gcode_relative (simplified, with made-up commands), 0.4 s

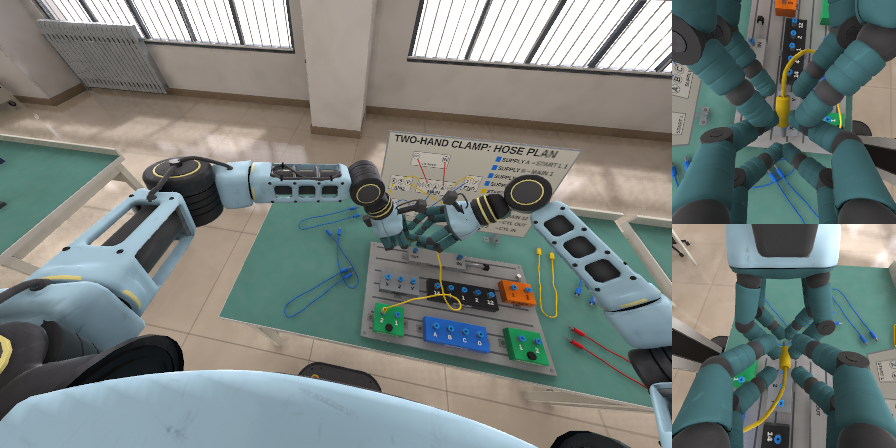R 463 -128 305, -6 70 -71, 100 9 0, 13, tips 19 -15 131, 19 15 131, -19 15 131, -19 -15 131. L 460 -93 273, 5 -50 -87, -100 -9 0, 5, tips 19 10 130, 19 -12 130, -19 -6 130, -19 4 130. Base. Camera 127 12 765, 58 11 -81, 18 -98 0

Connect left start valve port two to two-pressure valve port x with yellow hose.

T1 G91 G1 X-0.9 Y-0.3 Z0.2 A0.1 B0.1 C0.5 S0.1
T1 M100 (thumb) 0.0 6.5 0.1
T1 M100 (index) 0.0 -7.2 -0.4
T1 M100 (middle) 0.0 -4.8 0.0
T1 M100 (ring) 0.0 7.2 -0.5
T2 G91 G1 X0.0 Y0.0 Z0.0 A0.0 B0.0 C0.0 S0.0
